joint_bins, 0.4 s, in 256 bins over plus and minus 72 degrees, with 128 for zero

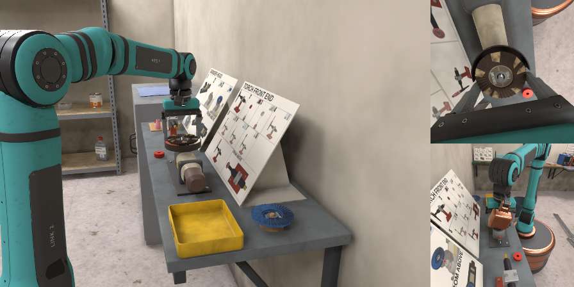R joints -59 1 99 0 80 -36, 370 516 110, 0 0 -100, -100 -10 0, 97. Camera 316 -582 445, 14 94 -31, 99 -15 0

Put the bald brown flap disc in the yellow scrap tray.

132 122 130 128 132 114 201
